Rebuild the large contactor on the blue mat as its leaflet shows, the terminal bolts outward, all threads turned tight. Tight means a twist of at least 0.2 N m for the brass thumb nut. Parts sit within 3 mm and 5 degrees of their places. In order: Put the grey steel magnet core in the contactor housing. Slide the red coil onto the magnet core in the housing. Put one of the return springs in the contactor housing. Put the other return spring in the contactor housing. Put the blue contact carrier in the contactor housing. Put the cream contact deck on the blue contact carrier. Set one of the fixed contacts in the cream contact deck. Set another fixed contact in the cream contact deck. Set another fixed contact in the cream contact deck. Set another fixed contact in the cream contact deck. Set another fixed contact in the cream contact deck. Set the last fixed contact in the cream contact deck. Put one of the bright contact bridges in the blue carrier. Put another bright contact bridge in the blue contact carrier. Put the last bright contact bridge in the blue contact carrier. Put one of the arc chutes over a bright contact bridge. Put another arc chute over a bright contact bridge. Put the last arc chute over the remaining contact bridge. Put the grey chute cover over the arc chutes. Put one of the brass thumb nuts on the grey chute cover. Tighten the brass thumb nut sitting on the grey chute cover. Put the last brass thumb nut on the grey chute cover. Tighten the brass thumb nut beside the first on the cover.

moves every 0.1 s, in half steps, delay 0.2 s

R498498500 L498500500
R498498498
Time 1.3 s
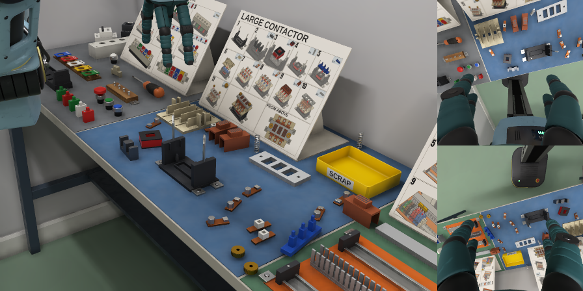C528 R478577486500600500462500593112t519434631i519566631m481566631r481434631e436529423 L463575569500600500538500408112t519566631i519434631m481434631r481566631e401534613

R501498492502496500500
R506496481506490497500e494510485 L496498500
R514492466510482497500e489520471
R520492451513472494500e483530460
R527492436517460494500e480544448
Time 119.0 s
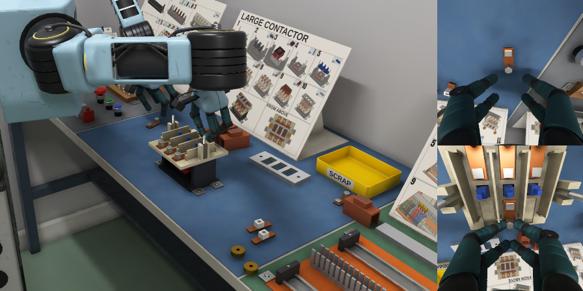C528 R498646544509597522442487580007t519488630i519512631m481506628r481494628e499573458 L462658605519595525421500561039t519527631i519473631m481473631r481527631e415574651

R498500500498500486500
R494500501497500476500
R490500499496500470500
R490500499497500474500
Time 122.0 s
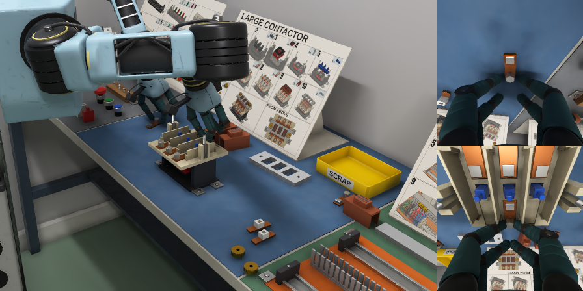C528 R498647544524595518441500580009t519487630i519512631m481506628r481494628e500571463 L462664605519595525421500561022t519518631i519481631m481482631r481519631e418576650

R502470498t500494500i500506500m500508501r500492501 Li500501502m500501502r500499502
R515450492t500496500m500508502r500492502 Lt500497500i500503501m500502501r500497501
R536438484500498500500m500507502r500493502e488472465 Li500502499m500503499r500498499
R577458469500496500500i500501500m500505502r500495502e484484452 Lt500491497i500513495m500513495r500488495
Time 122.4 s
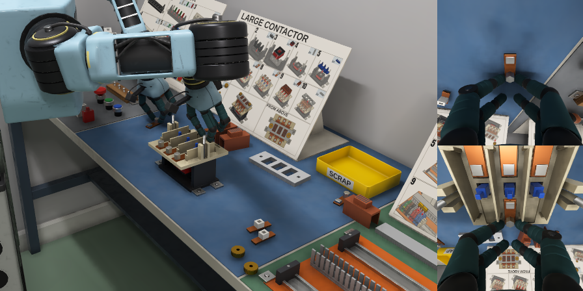C528 R498644544524595518441500580020t519482631i519518631m481512629r481488629e500570462 L462664605519595525421500561012t519514631i519485631m481487631r481514631e418576650

R614490456500494500500 L498496496t500486493i500521489m500520489r500480489
R642518445500492500500m500502501r500498501 L500484496i500521490r500482491
R656532439500492500500 L503464492498500498500t500488495i500519492m500512494r500488494
R660538437502492498500 L515438472496504498500t500489496i500517492m500511495r500489495
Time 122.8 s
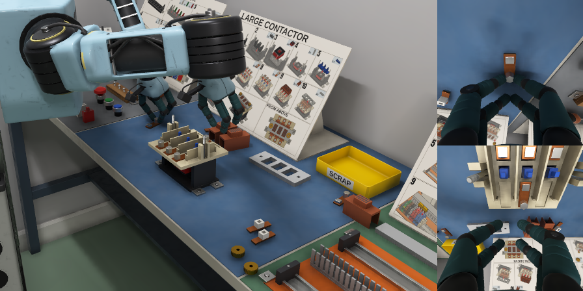C528 R510639540523595519439500579022t519481631i519519631m481518631r481482631e497569454 L462664605519595525421500561007t519511630i519487630m481495628r481506628e418576650

R660540437502492498500 L530416446494508499500i500518492
R662540437500492496500e504528500 L548408412492512499500e566448460
R661542435500492498500t500500501e510530517 L565408386490516499500t500490496i500516493m500510495r500490496
R662542437500492498500e514530533 L573412368488520499500t500491496i500515494m500508496r500492496
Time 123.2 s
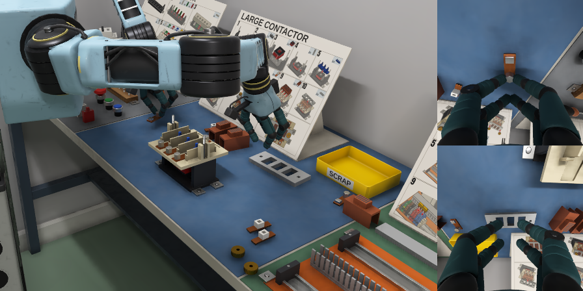C528 R535645531522595520435499576022t519481631i519519631m481518631r481482631e497574450 L465654600520595522422502563008t519511630i519487630m481495628r481506628e421571648

R656540439500492496500 L578414362488520499500t500492497i500514495m500507497r500493497
R641536445500492496500 L578414360486522500500i500513495
R619528454500492496500 L578418358486522500500t500493497i500512495m500506497r500494497
R590522463 L578438358486522500500m500505497r500495498
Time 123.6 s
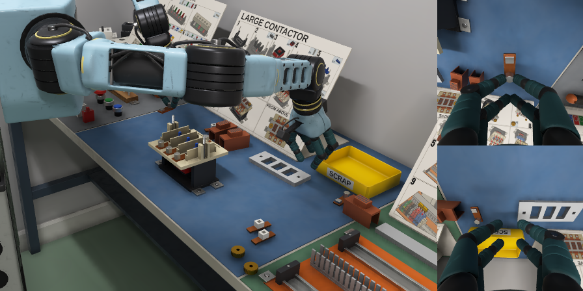C528 R560651521521595521432499573022t519481631i519519631m481518631r481482631e499579455 L477641581522596515429505570008t519511631i519487631m481495629r481506628e436564637

R561516475 L576468362486522500500i500511496m500505498
R535510486 L559516390488518499500t500494498r500496498
L541556423490512499500m500505498
R504500500 L521570459
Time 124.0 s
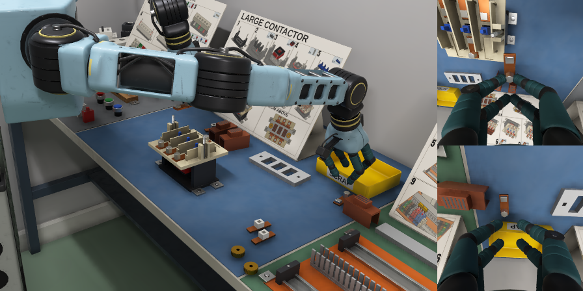C528 R575655515521595522429499571022t519481631i519519631m481518631r481482631e501584462 L489632559522597507437509577008t519511631i519487631m481494629r481506629e448563622

R498498502500500498500 L508564483
L502542496i500510496m500504498r500496499
Lt500494498i500509496r500497499
L498508500m500503499
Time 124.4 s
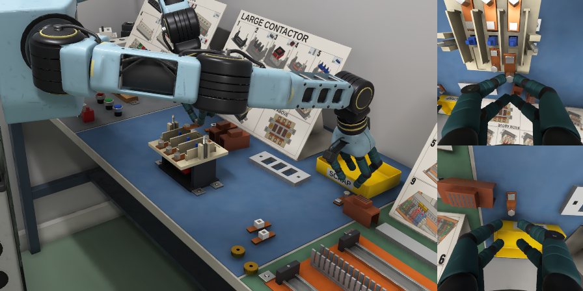C528 R576655515521595522429500571022t519481631i519519631m481518631r481482631e501584463 L493642551522597503440512579008t519512631i519487631m481494629r481507629e452568618

hold
hold
Li500508497m500503499r500497499
Lt500495498
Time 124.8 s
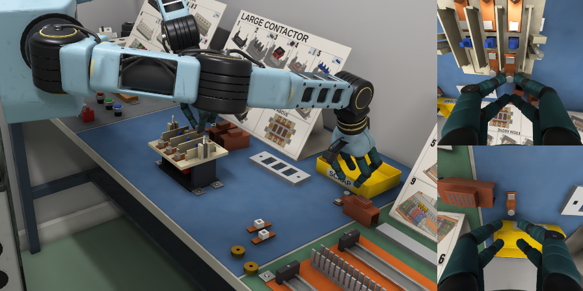C528 R576655515522595522429500571022t519481631i519519631m481518631r481482631e501584463 L493644551523597502440512579008t519512631i519487631m481494629r481507629e452569618

Lr500498499
R496496502 L496500502
Lm500502499
hold
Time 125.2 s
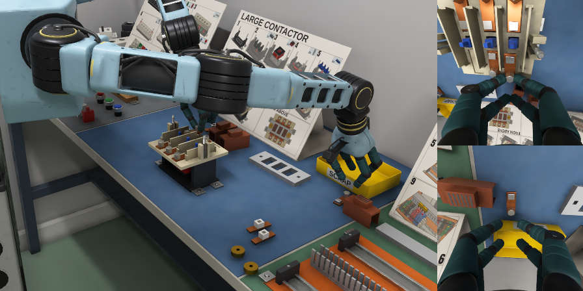C528 R576655515522595522429500571022t519481631i519519631m481518631r481482631e501584463 L493644551523597502440512579009t519512631i519487631m481494629r481507629e452569618

hold
L498500502m500503499
L496502502
L496506504498500500500
L494508503
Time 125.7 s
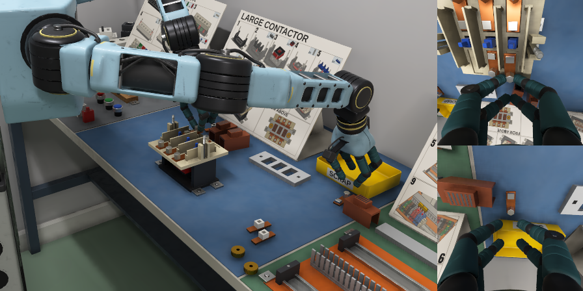C528 R576655515522595522429500571022t519481631i519519631m481518631r481482631e501584463 L493644551523597502440512579009t519512631i519487631m481494629r481507629e452569618

L496510502
L496508500
L498506500
L498504502
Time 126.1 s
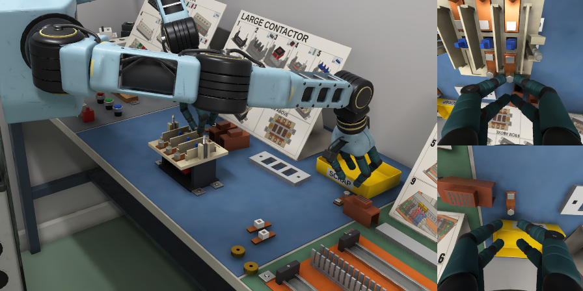C528 R576655515522595522429500571022t519481631i519519631m481518631r481482631e501584463 L493645552523597501440513579009t519512631i519487631m481494629r481507629e452570619

L499502506
L499500508
L499500506502500500500
L498500502510500499500
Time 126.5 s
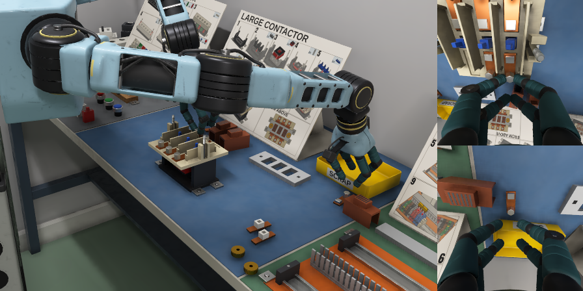C528 R576655515522595522429500571022t519481631i519519631m481518631r481482631e501584463 L493646552523597501440513579009t519512631i519487631m481494629r481507629e452570619

L498500496520498498500
L497500492528498495500
L495500493530498494500
L495500495520500498500
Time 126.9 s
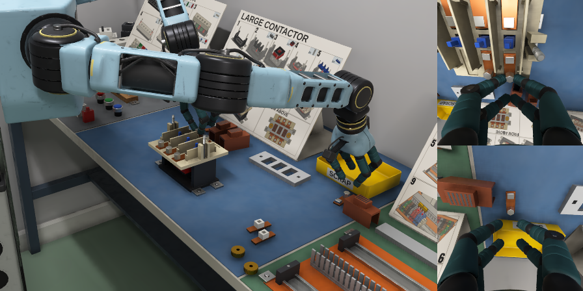C528 R576655515522595522429500571022t519481631i519519631m481518631r481482631e501584463 L493646552523597509440507580009t519512631i519487631m481494629r481507629e454569615

R496498502 L498498496510500501500
L498498498502500504500
hold
hold
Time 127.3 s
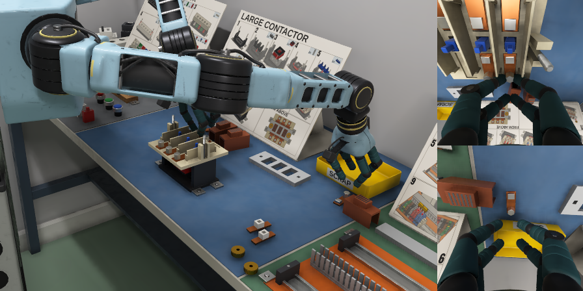C528 R576655515522595522429500571022t519481631i519519631m481518631r481482631e501584463 L493646551524596518440500580009t519512631i519487631m481494629r481507629e456568610

hold
hold
R483498506500504500500
R467498514500510500500
R448500522500518500500
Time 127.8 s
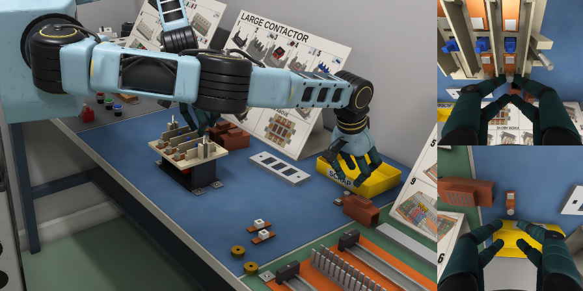C528 R576655515522595522429500571022t519481631i519519631m481518631r481482631e501584463 L493646551523596518440500580009t519512631i519487631m481494629r481507629e456568610

R437506528500522500500
R441524529500520500500
R453540526
R470546520500506500500 L498500502
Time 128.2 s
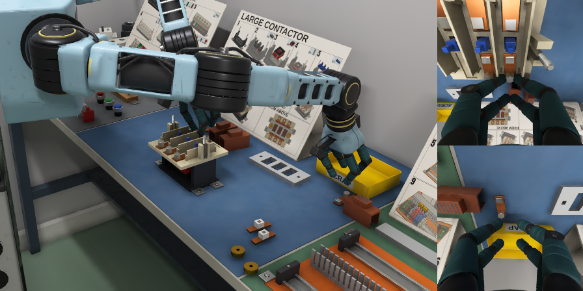C528 R569656518524595520436500577022t519481631i519519631m481518631r481482631e500582459 L493646551523596517440500580009t519512631i519487631m481494629r481507629e456568610

R484540514
R497524512
R508512515
R514504516
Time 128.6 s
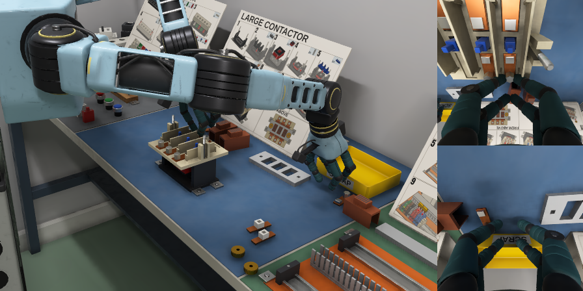C528 R565662521525595519439500579022t519481631i519519631m481518631r481482631e500584460 L493646551523596517440500580009t519512631i519487631m481494629r481507629e456568610

R518500520
R520498520
R520498520
R522498519r500499500
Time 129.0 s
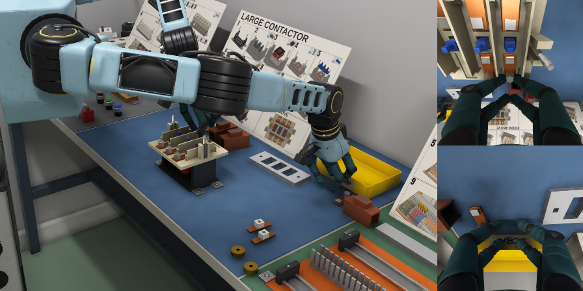C528 R568664524524595519439500579022t519481631i519519631m481518631r481482631e501586465 L493646551523596517440500580009t519512631i519487631m481494629r481507629e456568610

R520498518
R514498514
R505494507
R498478496
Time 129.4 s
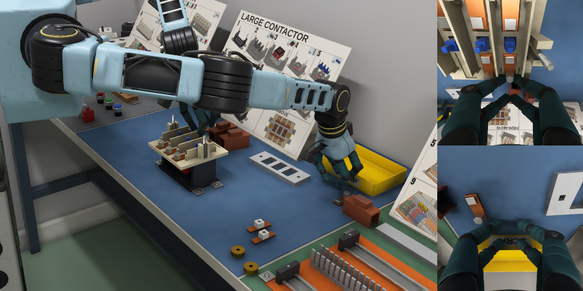C528 R571664526524595519439500579022t519481631i519519631m481518631r481481631e502587470 L493646551523596517440500580009t519512631i519487631m481494629r481507629e456568610

R496458484
R505450461500492500500
R516450446500482500500
R523466441500476500500
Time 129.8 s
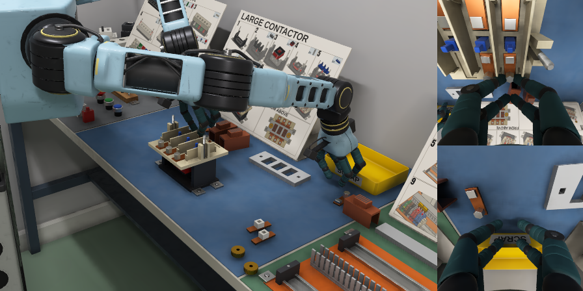C528 R572660526525595519439500579022t519481631i519519631m481518631r481481631e501585467 L493646551523596517440500580009t519512631i519487631m481494629r481507629e456568610

R522480447500478500500
R516492464500484500500
hold
hold
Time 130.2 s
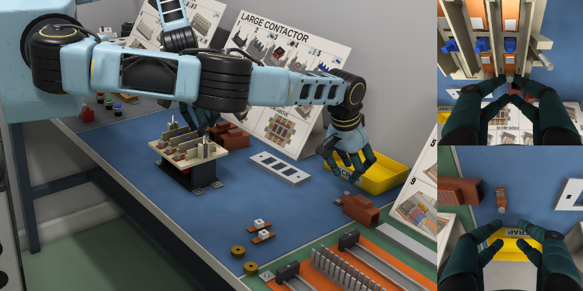C528 R575655517522595522431500572022t519481631i519519631m481518631r481481631e501585463 L493646551523596517440500580009t519512631i519487631m481494629r481507629e456568610

hold
hold
hold
R496520500500502498500
